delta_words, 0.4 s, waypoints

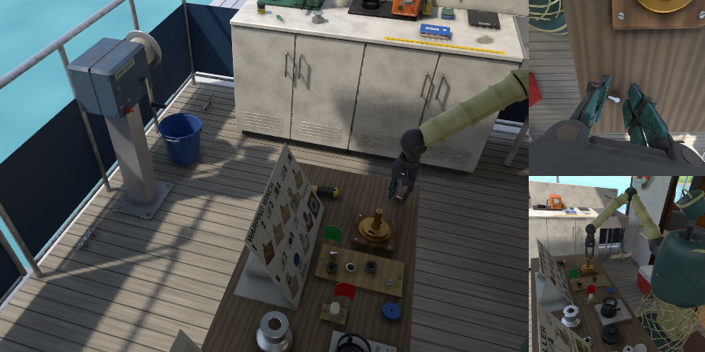R 471 1088 1087, 0 100 0, -83 0 56, 33. Camera 1960, 0 68 74, 100 0 0

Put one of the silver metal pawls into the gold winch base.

R left 1 down 21 away 2 cw 7
